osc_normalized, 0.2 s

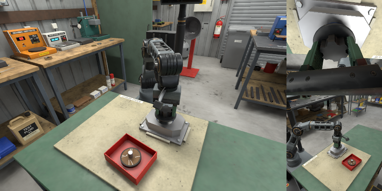R 456 298 103, 0 0 -100, 29 -96 0, 51. Base. Camera 873 452 454, -72 -44 -54, -51 86 -3

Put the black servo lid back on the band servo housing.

[0.000, -0.004, -0.024, 0.000, 0.000, 0.000, 0.13, 0.000, 0.000, 0.000]
